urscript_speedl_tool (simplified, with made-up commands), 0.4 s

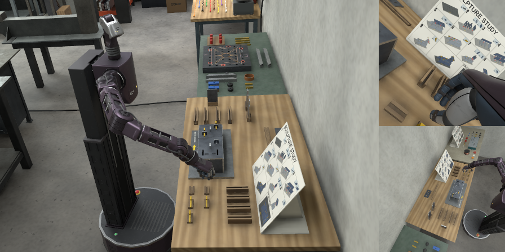R -8 1124 1267, 1 100 0, 100 -1 -6, 13, tips 13 26 105, 20 52 105, 5 52 105, -8 33 55, -18 33 50. Base. Camera 1246, -4 56 83, 100 7 0

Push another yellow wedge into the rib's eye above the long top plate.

speedl(in_tool([-0.059, 0.004, 0.155, 0.01, 0.00, -0.01]), a=5)
rq_move(211)
set_thumb([0.000, 0.000, 0.000])
set_index([0.000, 0.000, 0.000])
set_middle([0.000, 0.000, 0.000])
set_ring([0.000, 0.000, 0.000])
set_little([0.000, 0.000, 0.000])
set_base([0.000, 0.000, 0.000])
